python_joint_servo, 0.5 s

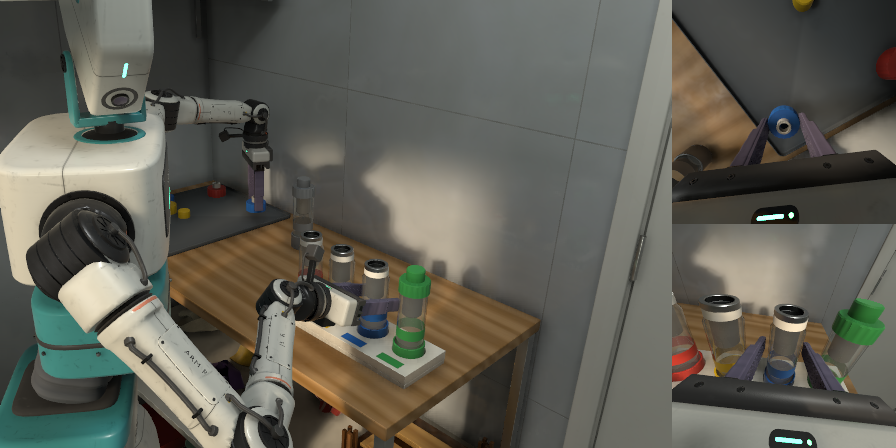R joints 40 26 -73 115 -13 -54 -118, 523 57 947, 81 50 -30, 52 -85 1, 67. L joints 93 81 -105 49 -82 81 156, 356 723 900, 0 1 -100, -14 99 1, 56. Torso joints 381. Camera 187 -981 1547, 21 90 -38, 98 -22 4
right.servo_j([0.692, 0.452, -1.273, 2.007, -0.231, -0.936, -2.052])
right.gripper.move(0.067)
left.servo_j([1.616, 1.415, -1.833, 0.861, -1.432, 1.410, 2.716])
left.gripper.move(0.056)
torso.move(0.381)

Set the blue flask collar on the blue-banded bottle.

right.gripper.move(0.038)
left.servo_j([1.710, 1.632, -1.712, 1.484, -1.580, 1.577, 2.871])
left.gripper.move(0.044)
